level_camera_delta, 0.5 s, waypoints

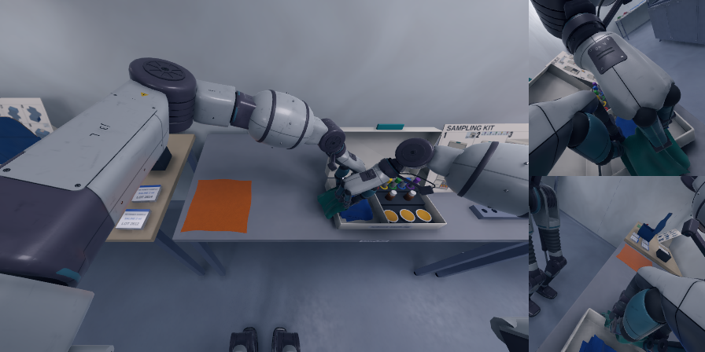R 307 561 341, 0 100 0, -100 0 -1, 0, tips 19 47 154, 28 63 155, 6 63 154. L 312 561 428, 0 100 0, -100 0 -1, 0, tips 20 -48 154, 31 -62 155, 6 -62 153. Base. Head 0 50. Camera 671, 0 77 64, 100 0 0

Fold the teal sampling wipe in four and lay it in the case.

R546522500500500500500t505532487i500478491m501491495 L546522500500500500500t505468487i498521491m501508496 B500500500 E500500
